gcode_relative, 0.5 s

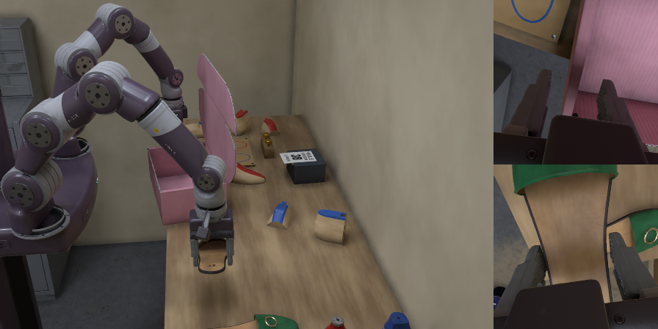R 456 -287 166, 0 1 -100, 100 -5 0, 67. L 364 411 143, 0 0 -100, 18 -98 0, 50. Base. Camera 421 -1293 949, 10 88 -47, 99 -11 0

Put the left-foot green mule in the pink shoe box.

T1 G91 G1 X-3.6 Y-34.6 Z1.9 A-0.2 B-0.2 C-1.6 S45.0
T2 G91 G1 X0.7 Y-0.3 Z-4.4
